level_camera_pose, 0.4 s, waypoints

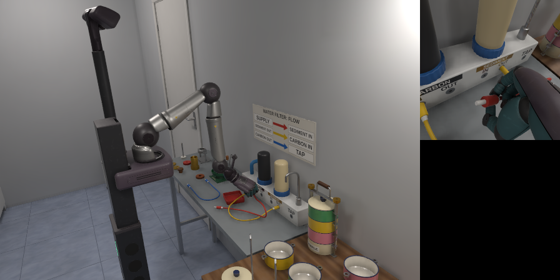R 139 801 1473, 19 91 36, 88 0 -48, 0, tips 18 42 106, 19 51 108, 7 45 63, -10 43 56, -22 42 51. Base. Camera 1701, -3 32 95, 100 9 0
R535700618519591536588500452000t500500500i500500500m500500500r500500500l500500500 B500500500

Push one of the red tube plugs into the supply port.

R532715613524591533580500440000t505525480i506476478
